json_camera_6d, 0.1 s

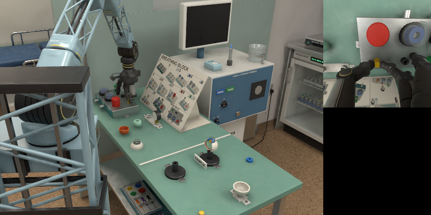R -174 -51 1700, -2 87 50, -46 -45 77, 10, tips 0 -17 174, 30 95 176, 0 16 177, -30 95 176. Base. Camera 790, 0 -89 -45
{"arm": {"position": [-0.174, -0.051, 1.700], "rotation": [-0.890, 0.209, -0.406, -0.456, -0.451, 0.767], "gripper": 0.010, "thumb": [0.000, -0.017, 0.174], "index": [0.030, 0.095, 0.176], "middle": [0.000, 0.016, 0.177], "ring": [-0.030, 0.095, 0.176]}, "base": [0.000, 0.000, 0.000]}

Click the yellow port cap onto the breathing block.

{"arm": {"position": [-0.174, -0.054, 1.699], "rotation": [-0.890, 0.209, -0.406, -0.456, -0.451, 0.767], "gripper": 0.000, "thumb": [0.000, -0.008, 0.171], "index": [0.030, 0.095, 0.176], "middle": [0.000, 0.002, 0.171], "ring": [-0.030, 0.095, 0.175]}, "base": [0.000, 0.000, 0.000]}
